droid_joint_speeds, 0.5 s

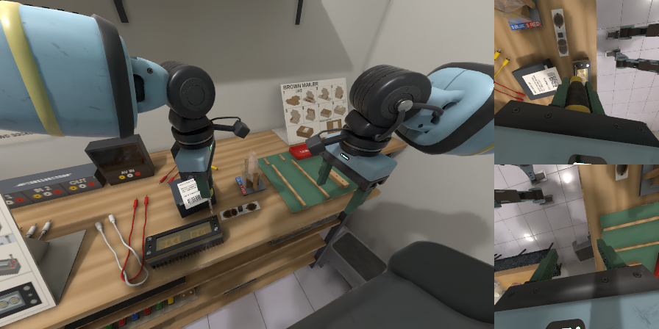R joints 134 71 -85 133 -71 101 -26, 350 -300 191, -1 0 -100, 100 0 -1, 75. L joints 151 3 -113 85 127 -75 141, 469 -39 195, 0 -1 -100, -94 33 0, 29. Torso joints 405. Base. Head -21 39. Camera 194 -31 471, 72 -28 -63, -36 -93 0

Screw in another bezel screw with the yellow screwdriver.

[0.00, 0.00, 0.00, 0.00, 0.00, 0.00, 0.00, 0.32, -0.23, 0.09, 0.29, 0.03, -0.30, -0.21, -1.71, 1.00, 0.000, 0.000, 0.000, 0.000, 0.00, 0.00]
